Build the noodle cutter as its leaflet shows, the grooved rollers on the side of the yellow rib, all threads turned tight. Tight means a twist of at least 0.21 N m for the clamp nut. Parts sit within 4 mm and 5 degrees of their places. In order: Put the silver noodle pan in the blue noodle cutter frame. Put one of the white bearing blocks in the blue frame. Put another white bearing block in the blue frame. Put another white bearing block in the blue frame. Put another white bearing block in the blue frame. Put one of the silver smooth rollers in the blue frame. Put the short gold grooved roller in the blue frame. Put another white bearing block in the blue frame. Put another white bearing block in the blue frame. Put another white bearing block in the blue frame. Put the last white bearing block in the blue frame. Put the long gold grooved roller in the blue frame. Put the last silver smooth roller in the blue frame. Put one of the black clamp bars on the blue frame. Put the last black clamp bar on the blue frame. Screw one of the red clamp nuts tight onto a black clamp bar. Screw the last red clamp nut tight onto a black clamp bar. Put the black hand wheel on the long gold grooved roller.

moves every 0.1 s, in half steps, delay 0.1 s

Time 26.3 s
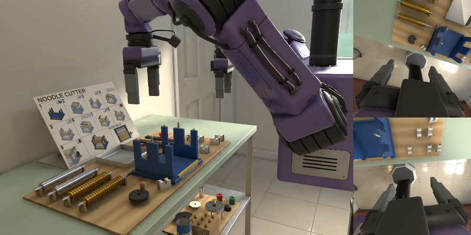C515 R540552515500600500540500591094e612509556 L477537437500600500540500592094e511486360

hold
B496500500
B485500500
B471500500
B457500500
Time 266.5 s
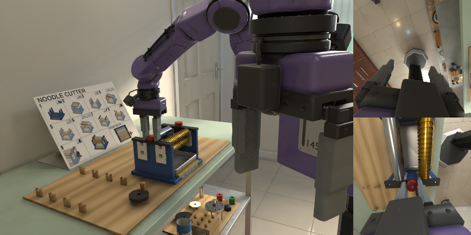C515 R476577473500600500592500460029e529485419 L524537317500600500453500588094e605486297

R501502504500544500500e500498500
R501502504500544500500
hold
hold
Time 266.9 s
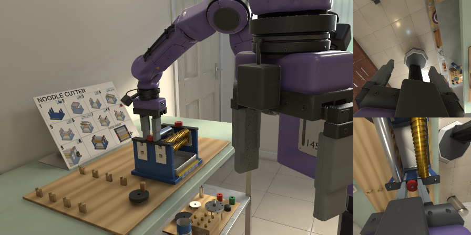C515 R476577473500600500584500445029e528485419 L524537317500600500453500588094e605486297

hold
hold
hold
R499500502500500500500
hold
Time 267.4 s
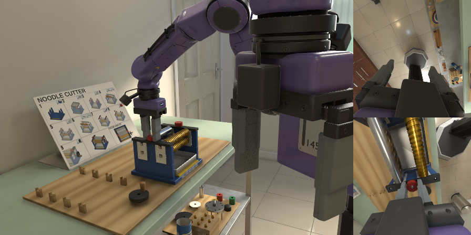C515 R476577473500600500582500443029e528484419 L524537317500600500453500588094e605486296

hold
hold
R499500502500500500526
hold
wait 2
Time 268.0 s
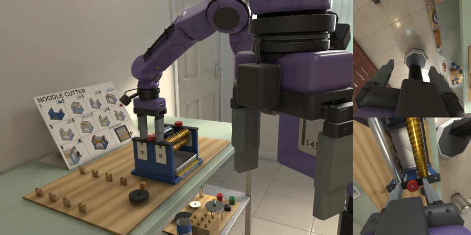C515 R476577473500600500582500443055e528484420 L524537317500600500453500588094e605486297

hold
R501484496502496499500e512492501
R498466491505490497500e526482503
R493460479510470495500e532480503
R489468466514450487500e530482503
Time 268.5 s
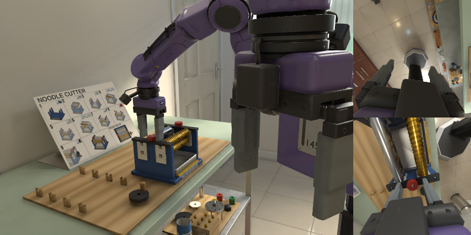C515 R476574472501600502584500445055e531483420 L524537317500600500453500588094e605486297

R486482454518432482500e525484507
R482490447519422478500e516490503
R480496446517418476500e508492509
R479498444517418471500e499498504
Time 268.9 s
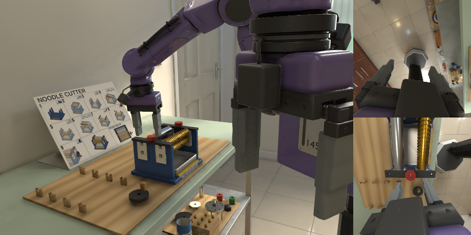C515 R473571466508599512597495478055e535481420 L524537317500600500453500588094e605486297

R479498444513418468500e491500508
R479498444512420466500e484502512
R480500446511420463500e479506508
R480502446509420461500
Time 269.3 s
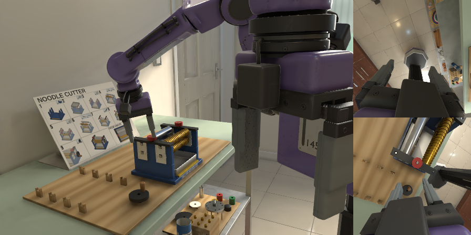C515 R470571457516595525595478521055e533481422 L524537317500600500453500588094e605486296

R481508449508422459500
R483512449506424456500
R485518452505426454500
R484524456502428451500
